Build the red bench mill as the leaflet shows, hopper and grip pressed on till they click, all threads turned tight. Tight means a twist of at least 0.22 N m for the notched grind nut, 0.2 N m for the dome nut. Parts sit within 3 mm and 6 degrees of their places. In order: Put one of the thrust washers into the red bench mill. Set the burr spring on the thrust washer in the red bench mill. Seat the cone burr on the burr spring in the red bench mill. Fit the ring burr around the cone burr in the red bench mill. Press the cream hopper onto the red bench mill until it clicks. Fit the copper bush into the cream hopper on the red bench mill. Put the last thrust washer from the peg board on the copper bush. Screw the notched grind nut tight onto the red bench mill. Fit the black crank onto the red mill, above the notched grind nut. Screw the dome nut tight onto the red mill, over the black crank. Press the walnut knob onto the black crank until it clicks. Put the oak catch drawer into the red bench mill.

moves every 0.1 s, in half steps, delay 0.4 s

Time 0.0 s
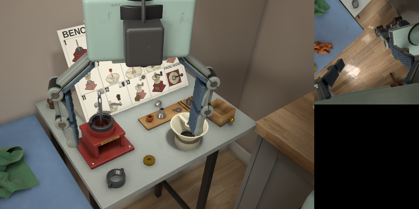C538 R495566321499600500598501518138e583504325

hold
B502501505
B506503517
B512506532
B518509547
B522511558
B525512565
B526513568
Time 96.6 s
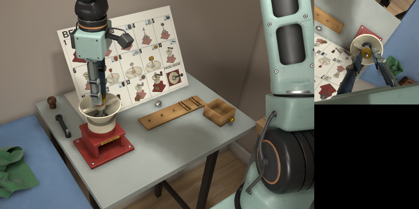C538 R467618414499600500486500401032e546519387

R498500499500476500500
R500500500500452500500
R500500500500424500500
R500500500500402500500
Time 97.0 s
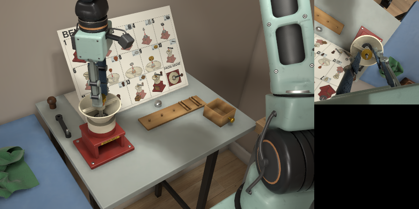C538 R468619414500600500487500401042e546520387

R500500500500392500500
R500500500498390499500
R500500500498390499500
R500500500498390499500
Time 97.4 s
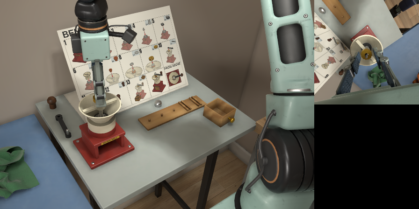C538 R467619414500600500531500405042e547521390

R500500500498390499500
R498500499500390500500
R499500502500392500500
R500500500498392499500
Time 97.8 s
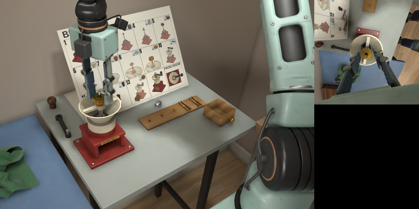C538 R467619414500600500592500460042e551527398

R500502500498390499500
R500502500500390500500e506544534
R500500500500392500500
R498500499498392499500
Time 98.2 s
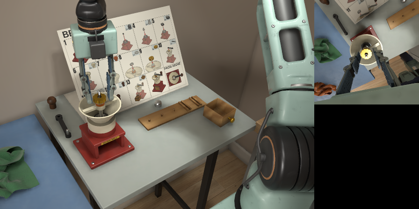C538 R468618414500600500591500541042e554534406

R498500499498390499500
R498500499500390500500e498540525
R500500500500392500500
R500500500500396500500
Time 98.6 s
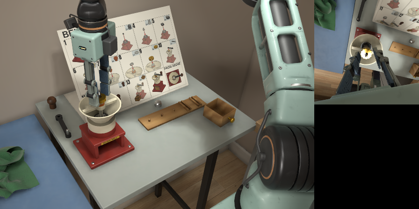C538 R468619414500600500531500595042e555544413

R500500500500414500500e496530513
R500500500501436498500
R500500500501466498500
hold
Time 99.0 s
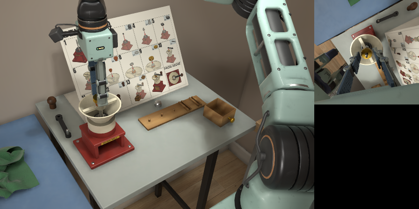C538 R467619414500600500451500587042e555552418

hold
hold
R500502500500502500481
hold
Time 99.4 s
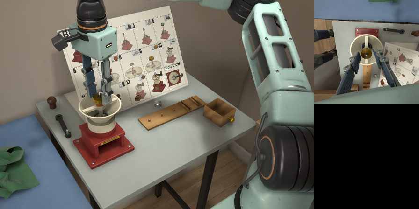C538 R467618414500600500420500561042e554557420

hold
hold
hold
hold
R500500500500504500500
